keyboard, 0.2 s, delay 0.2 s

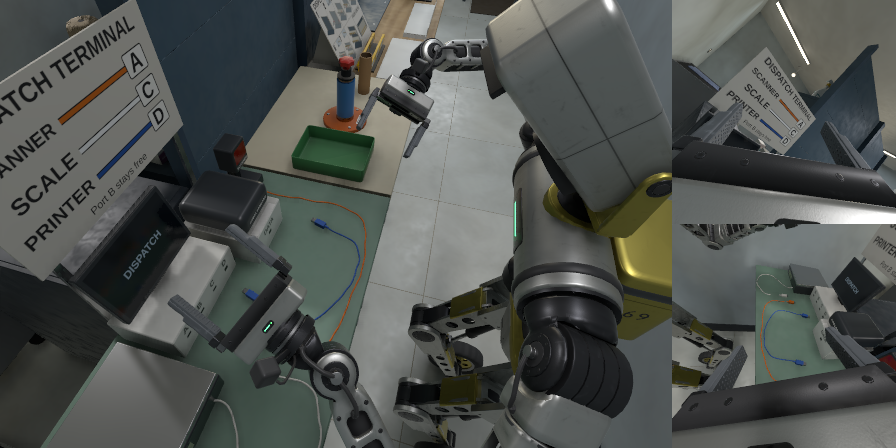R 108 512 644, -46 49 -74, -87 -42 26, 110. L -164 412 253, -78 -41 48, 63 -53 57, 110. Base. Camera 778, 0 78 62, 100 0 0

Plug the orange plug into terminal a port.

L> a4 f54 w15 k8 q3 l9
